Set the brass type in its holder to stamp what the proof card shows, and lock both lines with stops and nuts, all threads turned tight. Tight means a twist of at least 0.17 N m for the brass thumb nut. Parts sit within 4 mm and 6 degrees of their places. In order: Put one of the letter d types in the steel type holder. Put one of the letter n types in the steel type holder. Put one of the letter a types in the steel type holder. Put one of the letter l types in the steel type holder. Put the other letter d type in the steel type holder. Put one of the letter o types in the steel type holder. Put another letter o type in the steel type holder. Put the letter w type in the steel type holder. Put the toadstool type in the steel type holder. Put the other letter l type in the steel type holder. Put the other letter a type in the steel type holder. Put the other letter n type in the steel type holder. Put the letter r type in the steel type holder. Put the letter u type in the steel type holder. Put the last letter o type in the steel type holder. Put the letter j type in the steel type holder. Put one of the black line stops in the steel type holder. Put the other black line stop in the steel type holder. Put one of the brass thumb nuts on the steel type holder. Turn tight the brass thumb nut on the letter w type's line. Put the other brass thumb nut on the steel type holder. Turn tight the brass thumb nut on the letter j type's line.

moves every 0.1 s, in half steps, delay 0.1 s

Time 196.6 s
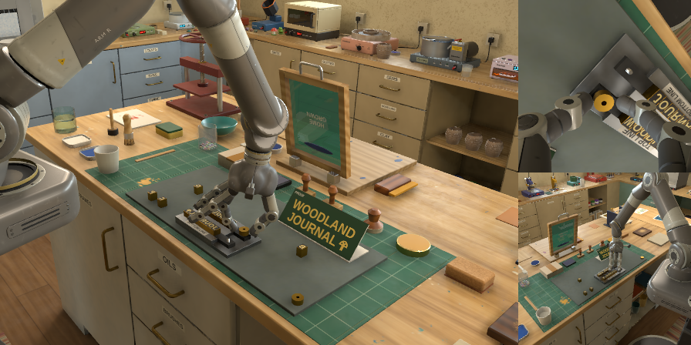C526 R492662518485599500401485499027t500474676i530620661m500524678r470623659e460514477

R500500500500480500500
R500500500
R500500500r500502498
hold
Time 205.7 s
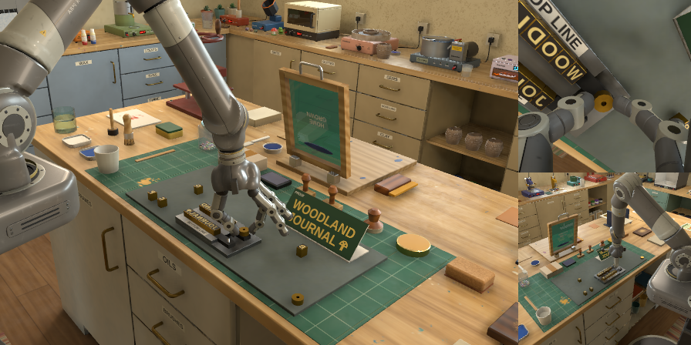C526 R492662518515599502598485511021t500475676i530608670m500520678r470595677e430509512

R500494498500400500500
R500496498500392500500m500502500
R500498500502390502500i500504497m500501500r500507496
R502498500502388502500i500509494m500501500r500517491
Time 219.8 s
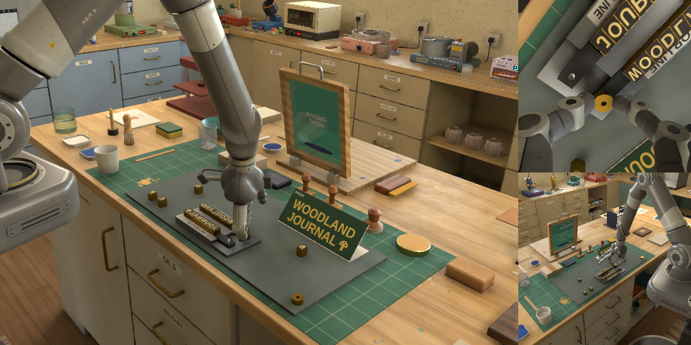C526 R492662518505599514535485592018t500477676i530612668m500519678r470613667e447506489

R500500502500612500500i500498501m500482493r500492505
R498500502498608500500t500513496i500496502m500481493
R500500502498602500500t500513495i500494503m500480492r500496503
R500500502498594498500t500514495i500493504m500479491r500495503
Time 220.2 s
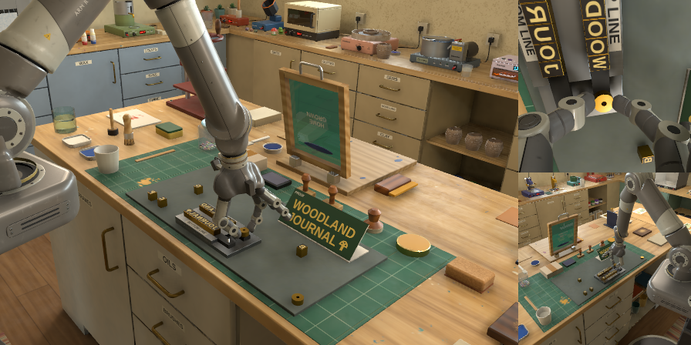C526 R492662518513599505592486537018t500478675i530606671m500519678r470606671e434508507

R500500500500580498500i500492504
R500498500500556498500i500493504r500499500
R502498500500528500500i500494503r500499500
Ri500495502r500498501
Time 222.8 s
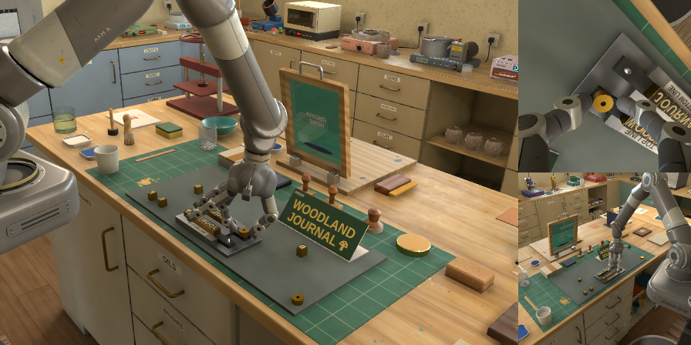C526 R492662518486599503403485517028t500473676i530623658m500524678r470625657e459513478

hold
Ri500502498
Rm500499500
Rt500505500m500495500
R500500500500502500500i500502498
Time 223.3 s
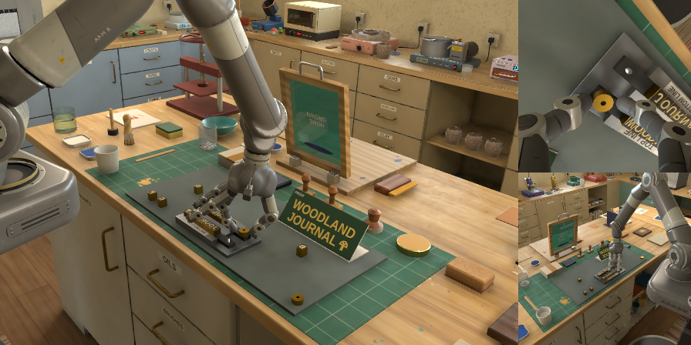C526 R492662518486599503403485518028t500473676i530623659m500524678r470625657e459513478

Rt500501500m500495500
R498500500500502500500t500499500m500495500
Rt500504499i500502498m500495498r500499501
R500500500500502500500t500507498i500499500m500494497r500495504
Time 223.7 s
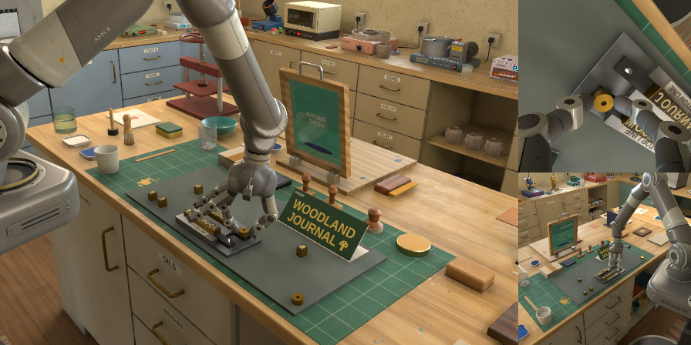C526 R492662518486599503403485519022t500474676i530622659m500519678r470625657e459513478

R500500500500528500500t500509498i500498502m500493497r500493506
R500500500500568500500i500498502m500492497r500493506
R498500500500596500500t500508498i500499501m500490497r500492506
R498500500500610500500t500508497i500498502m500489496r500493505e477482517
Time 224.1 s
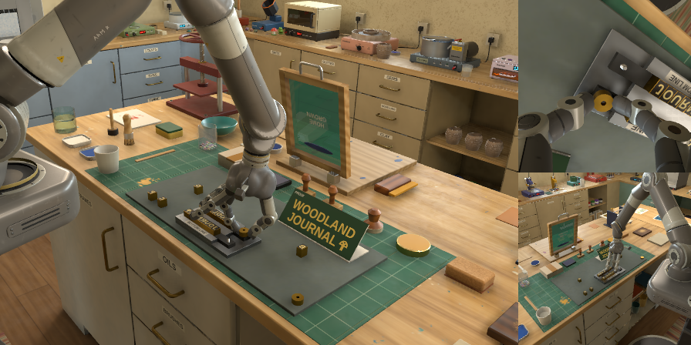C526 R492662518488599507415486551020t500476676i530618663m500519678r470618662e457511479

R498500500500614500500t500509497i500497502m500488496r500494504
R498500500500616500500t500510496i500497503m500487495r500493505
R498500500500616500500t500511496i500497502m500486495r500493505
R498500500500616500500i500495503m500485494r500493504
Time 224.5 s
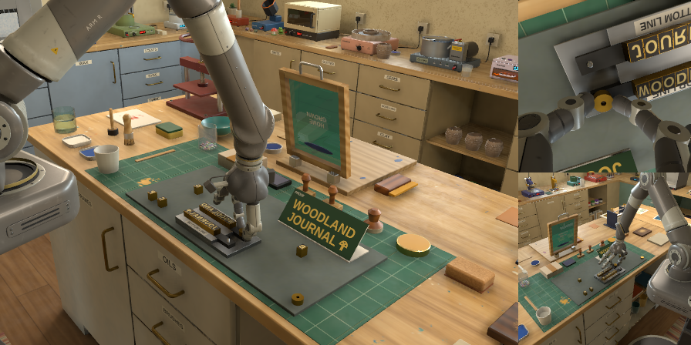C526 R492662518497599514485486598019t500477676i530616665m500519677r470610668e450507485

R498500500500614500500t500512496i500497502m500483494e455490557
R498500502500614500500i500501500m500482493r500496502
R498500502500612500500t500513495i500503498m500481492r500495503
R498500500498606500500t500514495i500501499m500480492r500494503
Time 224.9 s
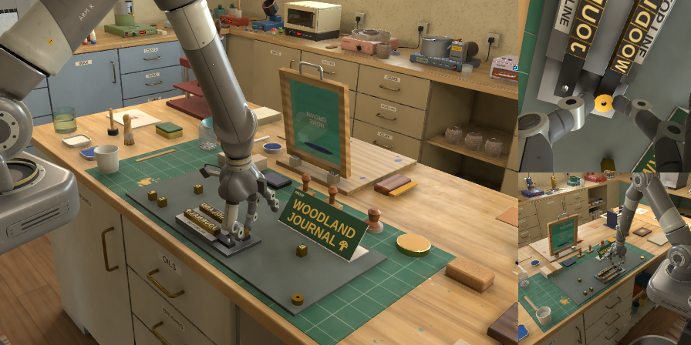C526 R492662518509599511566485574018t500477676i530609669m500519678r470604672e440506498

R500500500498600500500i500498501r500494503
R500500502498600498500i500497502r500495502
R500500502498588498500i500495503
R500498502500550498500
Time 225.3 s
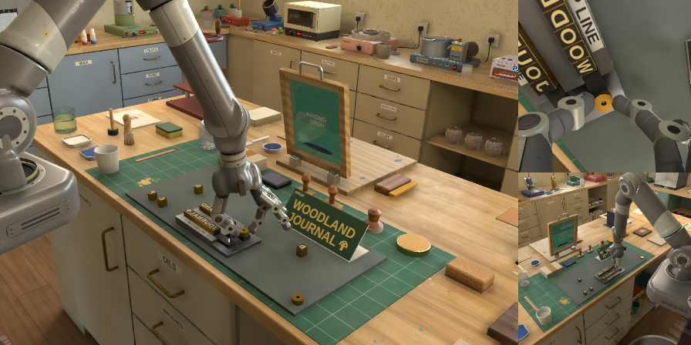C526 R492662517514599501599486507019t500477676i530608670m500519678r470597675e427512516

hold
R502500500500500500500i500497502r500499501
hold
R500500502t500510497i500498501m500487495
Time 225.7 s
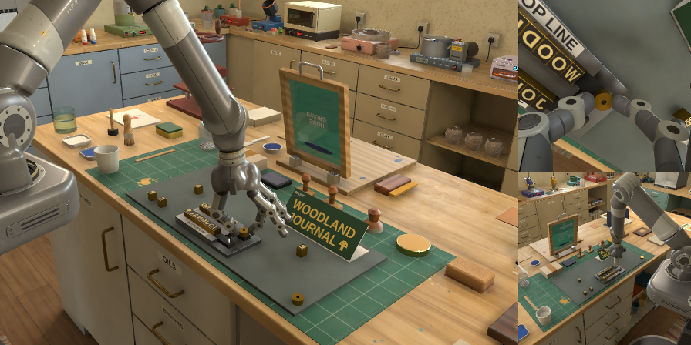C526 R492662517515599499599485493018t500477676i530604673m500518678r470596676e425513518

Rt500502499i500501499m500497499r500500499
R500500500500484500500t500499500m500501500
R500498500500444500500t500498500m500502500r500501499
R500496500500408502500t500497500m500503500
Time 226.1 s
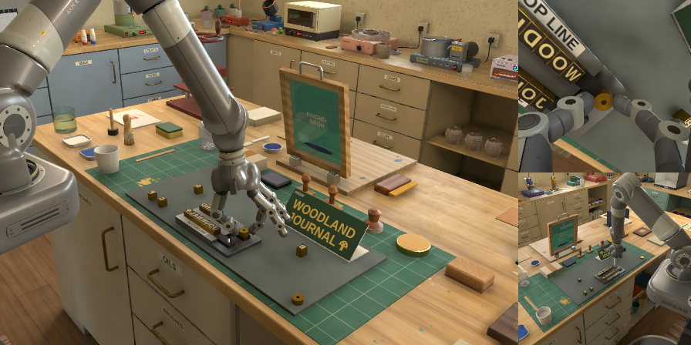C526 R492662518515599500599485504021t500476676i530604672m500520678r470595676e429510513

R502496498500394502500
R502498498500394502500e562482418
R502504502500394502500t500500499i500510493m500502500r500512494
R502508502498400504500t500501500i500514490m500502500r500516491
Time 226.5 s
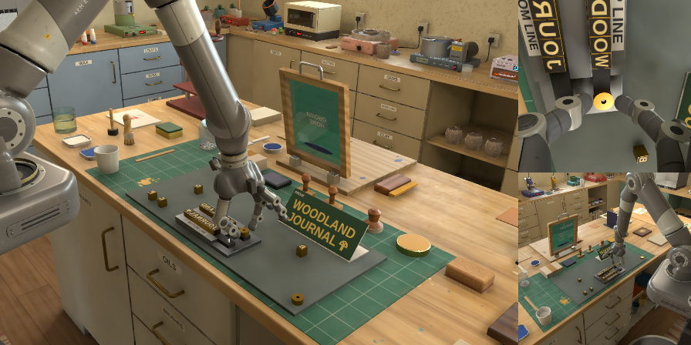C526 R492662518510599510567486573026t500473676i530604672m500522678r470596675e442506496

R502506500498438502500t500501500i500515489r500520488
R500502500t500500501i500510492r500515490
Ri500506495r500510493
Rr500505496
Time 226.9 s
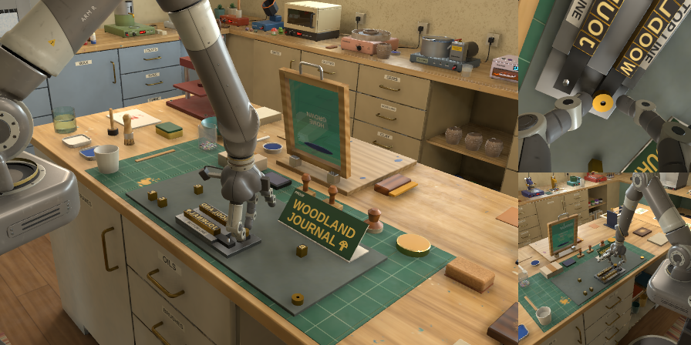C526 R492663518505599511535488593027t500473676i530620661m500524678r470618663e445507493

Rt500505500i500504497m500496500r500506495
Rt500506500m500495500
Rt500501500m500495500
Rm500495500
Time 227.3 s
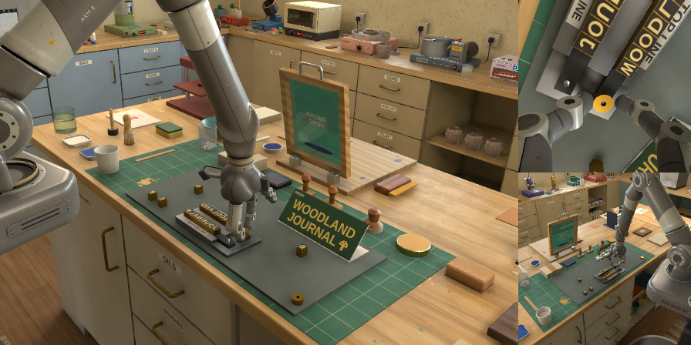C526 R492663518505599511536488593022t500476677i530625657m500521678r470624657e445507493

Rt500505498m500495498
R500500500t500513495i500496503m500486494r500496503
Rt500520493i500493506m500477490r500493506
Rt500521492i500493506m500475488r500493506
R500498500500504500500i500492506m500474488r500492506
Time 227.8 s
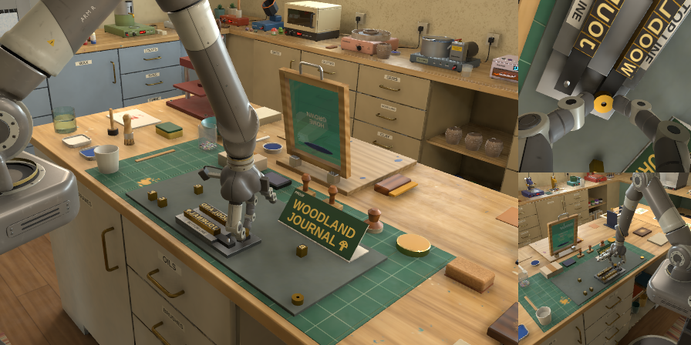C526 R492663518505599511536488593018t500478676i530620661m500519678r470620661e445507493

R500498502500528500500t500518493i500492506r500492506e485500521
R500498502500556500500i500492506r500492506
R500498502500586500500i500492505r500492505
R500498500500604500500i500492505r500492505
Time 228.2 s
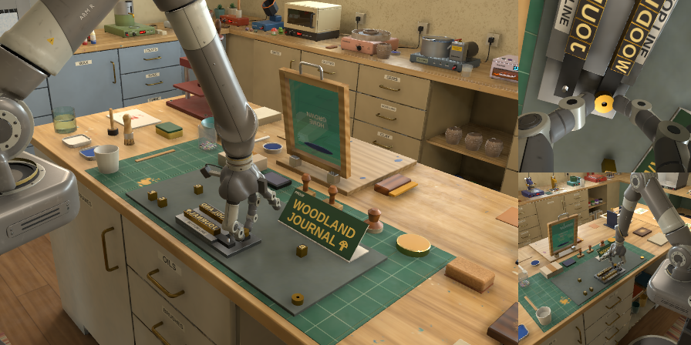C526 R492663518507599509561488578018t500477676i530611668m500519678r470611668e440507500

R496500504500596500500i500492505r500493504
R496498508500574500500i500492505r500492504
R498498504500542500500
Ri500497501r500494503
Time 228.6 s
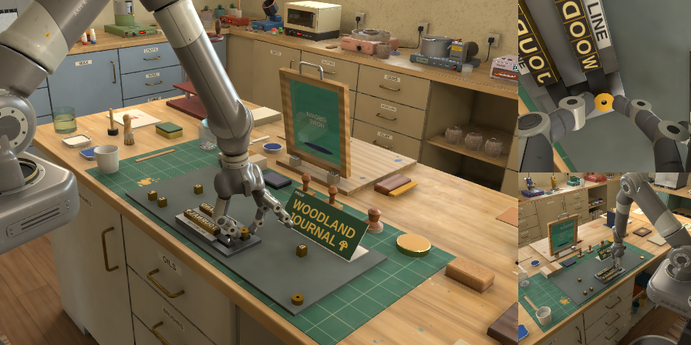C526 R492663517511599503595488528017t500478676i530602674m500518678r470601673e433510510

Ri500499500r500494503
hold
R500500502500506498500i500497501r500497501
R500500502500528500500
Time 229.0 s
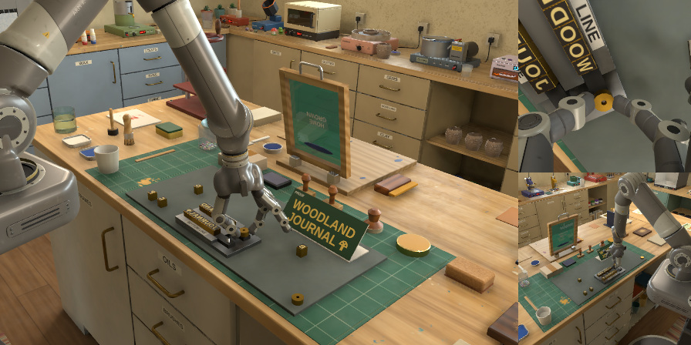C526 R492663517511599503596488525017t500478676i530599674m500518678r470595676e432510511

R500498504500546500500i500496501e468518540
R500500504500534500500
hold
R500498508
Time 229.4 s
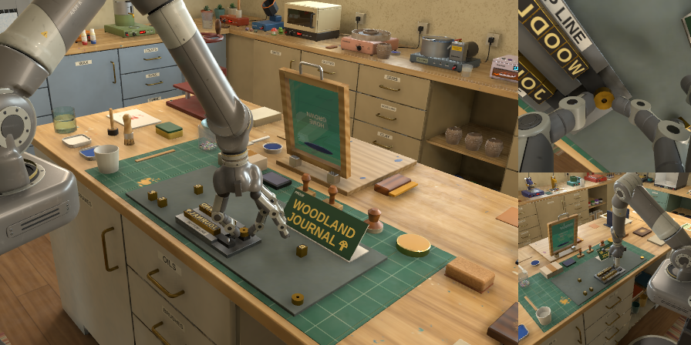C526 R492663517511599500599489503016t500478676i530595676m500518677r470594676e428513516

hold
R500500502500500500500
hold
R500500502
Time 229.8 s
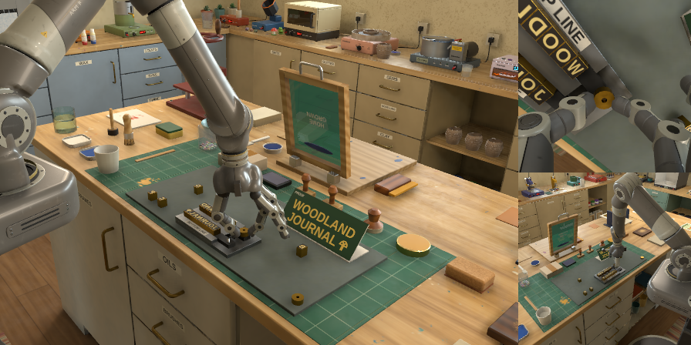C526 R492663516511599500599489503016t500479675i530595676m500517677r470594676e428513516

hold
R500500500500500500500
hold
hold
hold
R500500500
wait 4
R500498506t500510497m500486495
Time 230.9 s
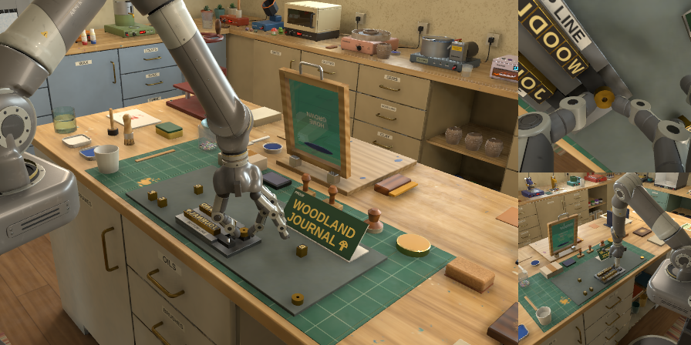C526 R492663516511599500599489503015t500479675i530595676m500517677r470594676e428512516

R501498510t500501500m500498500
R500498508502502498500t500499500m500501500
R500496508t500498500m500502500
R500482506t500497499m500503499
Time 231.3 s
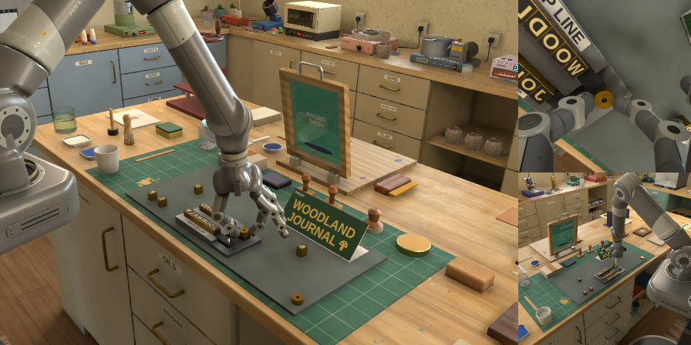C526 R492662517512599500599488503021t500476676i530595676m500520678r470594676e428512516

R502466504
R504462496t500499499i500502499m500502499r500502499
R503470490i500511495m500502500r500511494
R509484483i500516491m500502501r500517491
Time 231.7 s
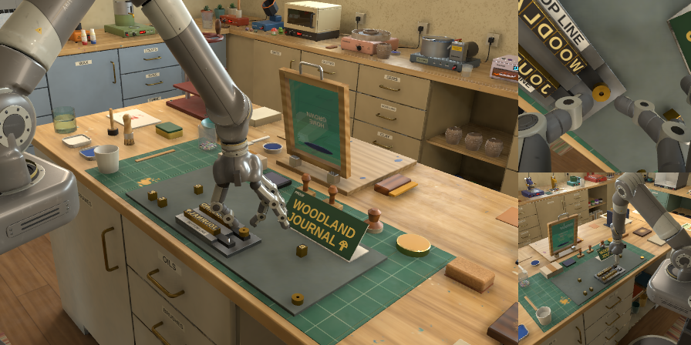C526 R492655517512599501599488503025t500474675i530597675m500522677r470597675e424508514

R509496481i500521488m500502501r500517490
R507500484i500518488r500515490
R505500488i500512491r500513490
Ri500506494r500510492
